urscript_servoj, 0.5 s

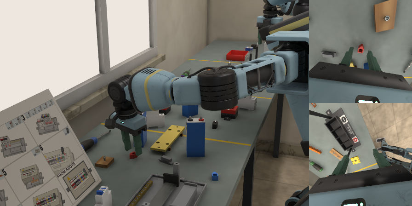R joints 138 80 -93 117 -77 105 -51, 393 -411 1062, 0 1 -100, -100 0 0, 73. L joints 111 85 -94 87 -82 83 -98, 416 575 890, -3 -13 -99, 99 -16 -1, 41. Torso joints 417. Base. Camera -373 1483 1470, 57 -75 -34, -80 -60 -2
servoj([2.4120, 1.3880, -1.6209, 2.0380, -1.3460, 1.8330, -0.8940]) # right
rq_move(86) # right
servoj([1.9355, 1.4902, -1.6399, 1.5198, -1.4355, 1.4437, -1.7188]) # left
rq_move(159) # left
set_torso([0.417])
set_base([0.000, 0.000, 0.0000])

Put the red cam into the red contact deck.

servoj([1.9216, 1.4832, -1.6457, 1.5109, -1.4347, 1.4245, -1.7236]) # left
